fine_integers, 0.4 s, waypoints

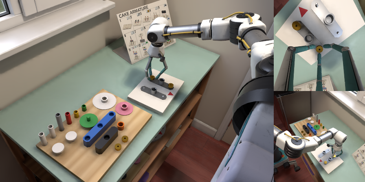R 529 -571 51, 0 0 -100, 92 39 0, 34, tips 0 -23 199, 21 12 199, -20 12 199. Base. Camera 86 277 830, 39 -62 -69, -81 -58 7
52868,-57125,5078,-17274,-26210,40,3422,0,-2347,19948,2072,1159,19947,-2025,1158,19917,0,0,0

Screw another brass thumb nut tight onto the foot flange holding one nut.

52850,-57119,4768,-1216,-31368,32,2494,0,-1803,19947,1722,1009,19947,-1625,958,19917,-1,-2,0
